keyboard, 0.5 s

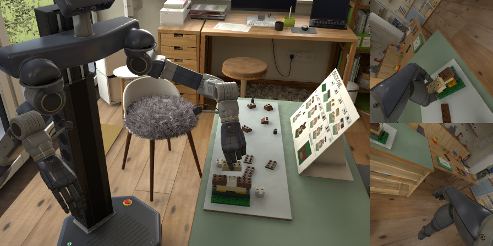R -333 707 762, 0 100 0, 76 0 -64, 96, tips 15 -12 123, 21 106 124, 4 106 125, -13 107 122, -28 104 102. L 152 722 942, 19 98 1, 7 -2 100, 15, tips 15 -26 124, 15 -67 125, 7 -45 62, -10 -43 56, -22 -42 51. Base. Camera 1601, 0 51 86, 100 0 0

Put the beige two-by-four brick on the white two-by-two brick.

L> a3 f7 s27 e4 x15
